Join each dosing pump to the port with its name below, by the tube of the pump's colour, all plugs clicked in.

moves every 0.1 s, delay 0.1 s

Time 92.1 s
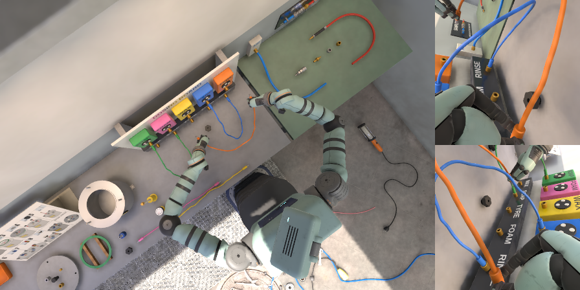C587 R540786319481587545408500460002t511529604i513548606m505538552e633773287 L479806274464589529437499422002t511471605i513451606m505462553e452751178

R474490481498483500500 L509501507499519499500i502513495
R474491487498485499500 L505504510499516499500
R476494496499488499500 L499509513499513499500
R478498507499493500500t502513496i502487495 L492514518500509499500
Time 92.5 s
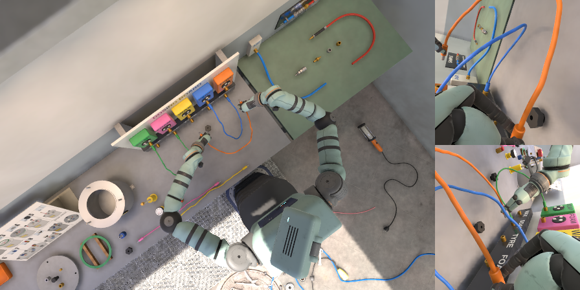C587 R528782314472589537420500440002t511529604i513549606m505538552e621770290 L481807279473590535420499440002t511471605i513452606m505462553e454751183

R479501516500496501500t502515495i502484494 L486519521t503485495i503515494
R482503519t503518494i503482493 L485518520501502500500t503482494i503517493
R486503517500500500500t504520492i504481491 L487514517t503480492i504519491
R492503511t504522491i504478490 L491509511t503478491i504521490
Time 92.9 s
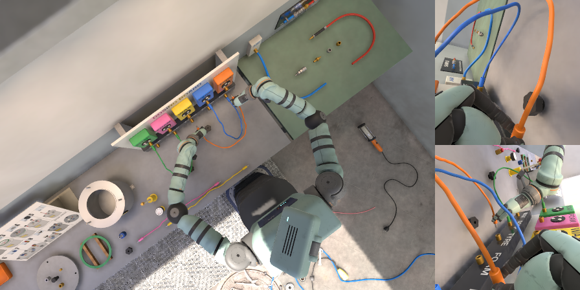C587 R520782322471589535422499437002t511529604i513548606m505538552e611768291 L475814288476590536418501443002t512471605i513452606m505462553e460760190

R496502506t505524489i505476488 L494505506t503476490i504523489
R498501502t504521491i504479491 Lt503478491i504522490
Rt503514495i502486495 Lt502485495i502515495m500500499
Rt503511497i502489496 L500501499t502488496i501512496
